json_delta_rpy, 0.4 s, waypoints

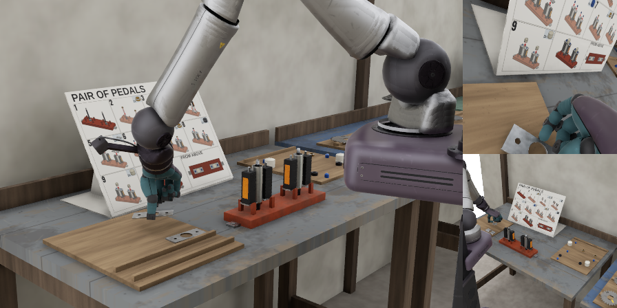R 543 105 839, 0 0 -100, 42 -91 0, 17, tips 17 21 107, 18 63 109, 6 44 68, -10 40 60, -21 39 55. Base. Camera -82 1117 1261, 40 -89 -24, -91 -41 1

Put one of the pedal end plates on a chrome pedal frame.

{"arm": {"position": {"x": -51.3, "y": -62.7, "z": 58.8}, "rotation": {"roll": 0.0, "pitch": -0.1, "yaw": 17.1}, "grip": 0.02, "thumb": {"thumb_x": -0.3, "thumb_y": 2.6, "thumb_z": -1.3}, "index": {"index_x": 0.9, "index_y": -5.9, "index_z": -2.9}, "middle": {"middle_x": 0.0, "middle_y": 0.0, "middle_z": -3.6}, "ring": {"ring_x": -0.1, "ring_y": 0.6, "ring_z": -1.8}, "little": {"little_x": 0.1, "little_y": 0.5, "little_z": -1.8}}, "base": {"forward": 0.0, "left": -0.1, "turn_left": 0.0}}
